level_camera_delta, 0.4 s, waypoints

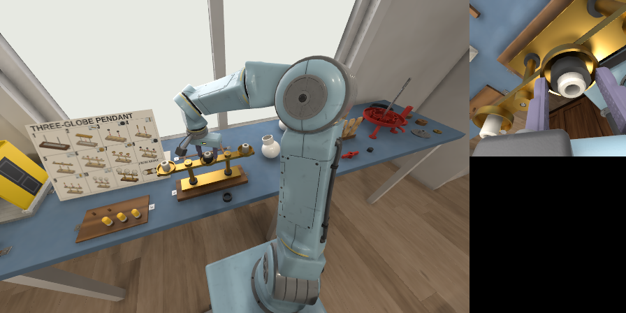R -122 395 431, 0 100 0, 98 0 -19, 48. Base. Camera 1429, 0 69 72, 100 0 0

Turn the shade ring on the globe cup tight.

R505500481500400500500 B500500500
